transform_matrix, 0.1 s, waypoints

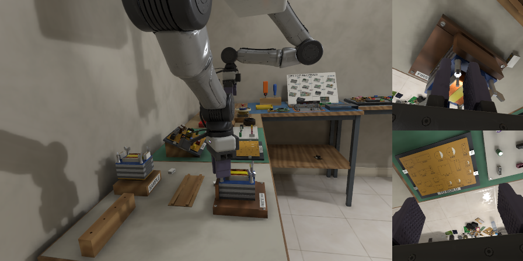R 143 -260 253, 0 0 -100, 1 -100 0, 94. L 79 271 107, 0 0 -100, 52 -86 0, 19. Base. Camera -59 857 379, 32 -92 -25, -95 -31 -7
right matrix: 1.000 0.005 0.004 0.143 0.005 -1.000 0.001 -0.260 0.004 -0.001 -1.000 0.253; gripper: 0.094
left matrix: 0.857 0.515 -0.002 0.079 0.515 -0.857 0.002 0.271 0.000 -0.002 -1.000 0.107; gripper: 0.019
base: 0.000 0.000 0.000

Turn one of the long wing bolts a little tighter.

right matrix: 1.000 0.000 0.000 0.143 0.000 -1.000 -0.001 -0.260 0.000 0.001 -1.000 0.254
left matrix: 0.858 0.514 -0.002 0.079 0.514 -0.858 0.002 0.271 0.000 -0.002 -1.000 0.108; gripper: 0.036
base: 0.000 0.000 -0.001
